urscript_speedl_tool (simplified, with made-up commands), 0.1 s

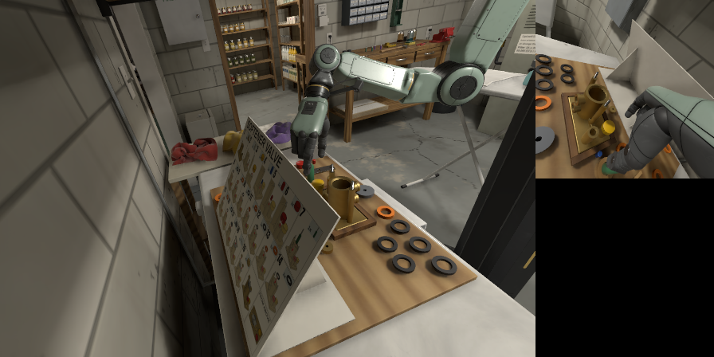R 86 340 585, -1 100 -2, -53 -2 -85, 56, tips 20 5 149, 20 107 150, 8 52 90, -13 48 80. Base. Camera 476, -7 55 83, 99 13 0

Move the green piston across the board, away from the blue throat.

speedl(in_tool([-0.055, -0.054, -0.041, -0.04, -0.03, 0.47]), a=5)
rq_move(164)
set_thumb([0.000, 0.033, -0.001])
set_index([0.000, -0.036, 0.001])
set_middle([0.000, 0.000, 0.000])
set_ring([0.000, 0.000, 0.000])
set_base([0.000, 0.000, 0.00])
